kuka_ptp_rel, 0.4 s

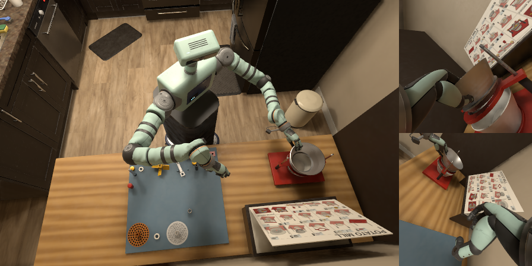R joints 87 88 -49 108 119 -92 45, 508 -294 286, 3 -14 -99, 91 42 -3, 28, tips 13 12 90, 13 67 92, 5 36 62. L joints 56 39 -37 92 14 -49 69, 701 130 149, 69 -14 -71, -69 14 -70, 0, tips 12 -34 104, 18 -45 104, 4 -47 105. Torso joints 227. Base. Camera 627 -508 1207, -31 30 -90, 71 70 -1

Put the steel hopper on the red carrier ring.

R: PTP_REL {A1 -0.01, A2 -0.13, A3 -0.04, A4 -0.17, A5 -0.04, A6 -0.02, A7 -0.06}
R: GRIP(27.8)
L: PTP_REL {A1 -1.05, A2 -0.77, A3 -0.01, A4 -0.87, A5 -1.97, A6 1.38, A7 0.14}
L: GRIP(0.3)
